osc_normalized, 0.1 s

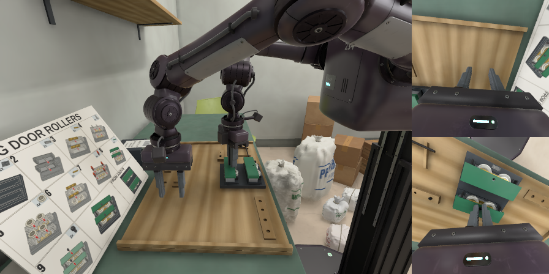R 424 0 887, 0 0 -100, -46 89 0, 7. L 585 186 904, 0 0 -100, 100 1 0, 40. Base. Camera 459 624 1221, 7 -93 -36, -100 -7 -4

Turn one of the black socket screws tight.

[-0.002, 0.001, -0.003, -0.001, 0.002, -0.040, 0.59, 0.000, 0.000, 0.000, 0.000, 0.000, 0.000, 0.28, 0.000, 0.000, 0.000]
